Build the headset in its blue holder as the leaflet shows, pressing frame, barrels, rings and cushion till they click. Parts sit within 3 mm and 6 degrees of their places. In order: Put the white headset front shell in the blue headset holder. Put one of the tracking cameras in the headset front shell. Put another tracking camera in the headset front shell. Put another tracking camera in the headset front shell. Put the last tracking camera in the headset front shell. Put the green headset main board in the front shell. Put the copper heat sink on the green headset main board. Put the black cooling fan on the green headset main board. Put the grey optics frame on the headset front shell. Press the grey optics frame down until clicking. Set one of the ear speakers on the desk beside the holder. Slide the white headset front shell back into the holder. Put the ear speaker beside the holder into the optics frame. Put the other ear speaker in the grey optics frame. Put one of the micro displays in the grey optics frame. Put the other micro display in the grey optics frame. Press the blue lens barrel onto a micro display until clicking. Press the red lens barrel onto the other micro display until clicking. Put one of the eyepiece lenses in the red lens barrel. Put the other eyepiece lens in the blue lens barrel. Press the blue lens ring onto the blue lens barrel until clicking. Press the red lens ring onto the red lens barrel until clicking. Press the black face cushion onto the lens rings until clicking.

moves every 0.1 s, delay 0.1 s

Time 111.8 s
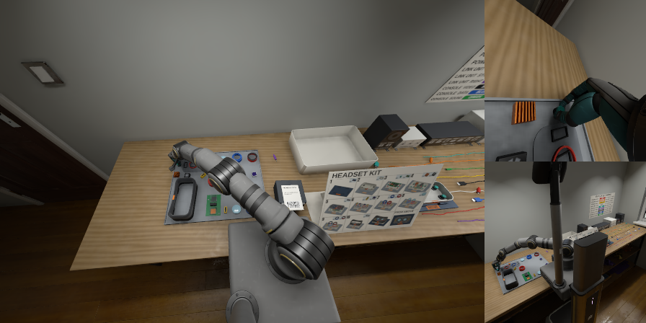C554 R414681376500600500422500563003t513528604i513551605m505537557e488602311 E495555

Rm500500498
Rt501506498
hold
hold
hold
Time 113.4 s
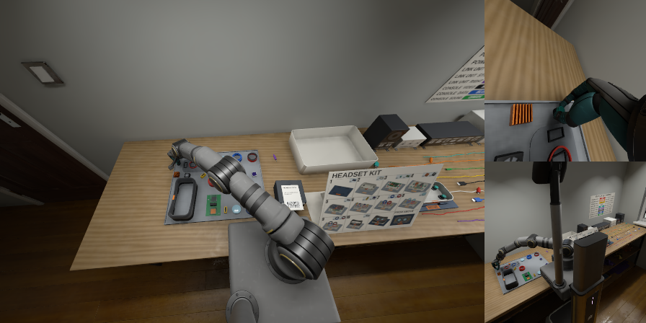C554 R414677376500600500422500563004t513527604i513551605m505537555e488599311 E495555

R501480500
hold
hold
hold
hold
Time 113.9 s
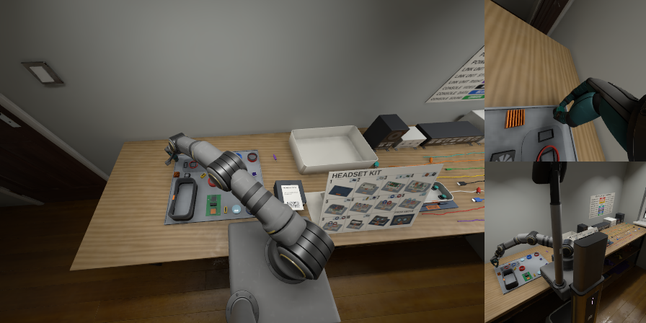C554 R414670376500600500422500563004t513527604i513551605m505537555e489594310 E495555

hold
hold
R501499500 B499497500
B498488500
B495476500
B492463500
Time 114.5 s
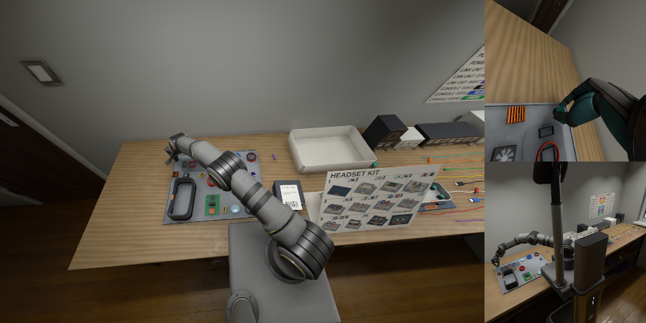C554 R415670376501600500422500563004t513527604i513551605m505537555e489594310 E495555

B490453499
B488445499
B487440499
B487438499
B487439500
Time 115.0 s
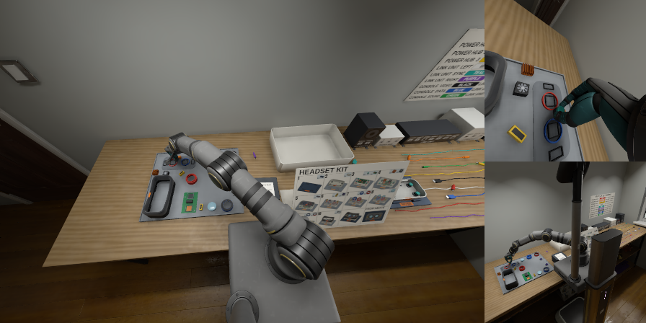C554 R414669376500600500422500563004t513527604i513551605m505537555e485594311 E495555

B488443500
B489450499
B491459499
B494470500
B497483500
